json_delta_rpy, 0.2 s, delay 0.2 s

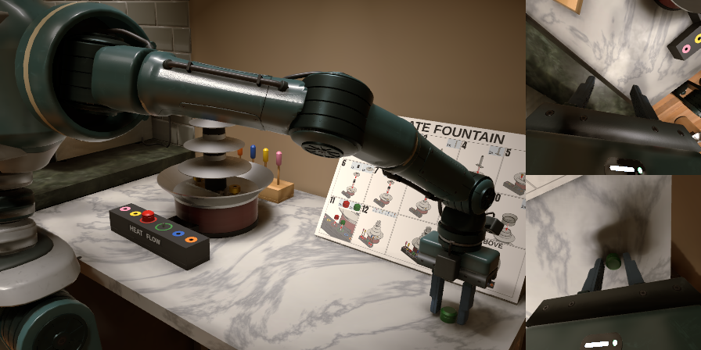R 413 -609 17, -1 0 -100, -8 -100 0, 35. L 408 280 212, 4 -8 -100, -86 -50 1, 64. Base. Camera -318 -813 487, 73 60 -32, 64 -77 1

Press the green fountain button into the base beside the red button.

{"right": {"grip": 0.00}}
